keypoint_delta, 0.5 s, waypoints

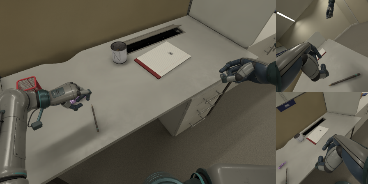R 264 367 366, -79 60 12, 35 29 89, 8, tips 17 28 104, 18 67 105, 7 36 87, -8 31 78, -18 32 71. L -198 522 364, 42 87 27, -76 49 -42, 8, tips 17 -28 104, 18 -67 105, 6 -37 87, -9 -31 78, -19 -32 71. Camera 654, 1 78 63, 100 -1 0

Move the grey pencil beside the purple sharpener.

R500500500498499496501501504t500500499i499500500m500500500r500500499l501500500 L516559513461515465476523463t500500500i500500500m500500500r500500500l500500501
